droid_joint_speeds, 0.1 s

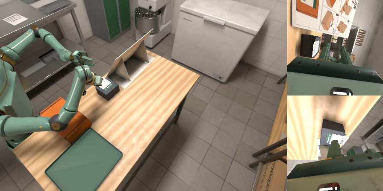R joints 95 17 -35 74 121 -141 34, 664 -123 162, 19 36 -91, -89 45 0, 0. L joints 120 49 -116 113 -30 -34 52, 664 96 165, 76 -65 1, -1 0 100, 35. Torso joints 162. Base. Camera 714 -807 911, 21 55 -81, 94 -35 0

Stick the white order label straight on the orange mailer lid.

[0.01, 0.00, 0.00, 0.00, 0.01, 0.00, 0.01, 1.00, -0.42, -0.28, 0.52, -0.45, -1.31, 0.75, 0.69, 0.68, -0.002, 0.000, 0.000, 0.00]
